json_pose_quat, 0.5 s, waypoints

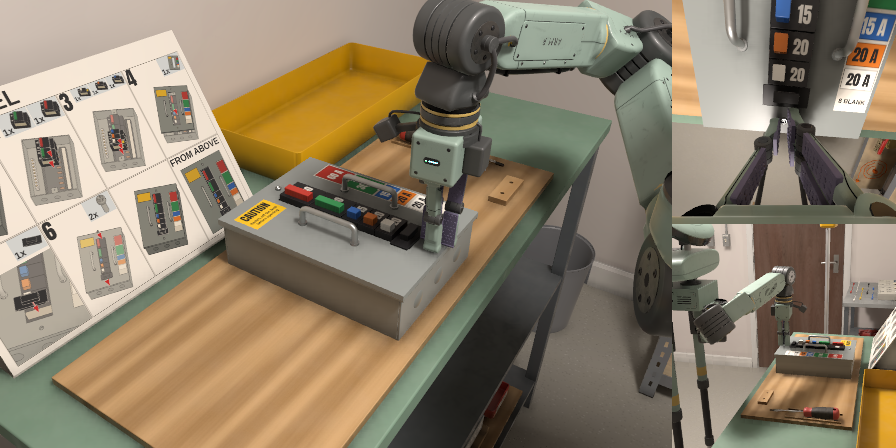R 512 2 105, 0 0 -100, 2 -100 0, 8. Base. Camera 300 608 548, 42 -71 -56, -86 -50 0
{"arm": {"position": [0.512, 0.002, 0.105], "rotation": [0.001, -1.000, -0.011, 0.001], "gripper": 0.008}, "base": [0.000, 0.000, 0.000]}

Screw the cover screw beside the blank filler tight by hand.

{"arm": {"position": [0.515, 0.007, 0.106], "rotation": [0.002, -0.885, 0.466, 0.000], "gripper": 0.009}}
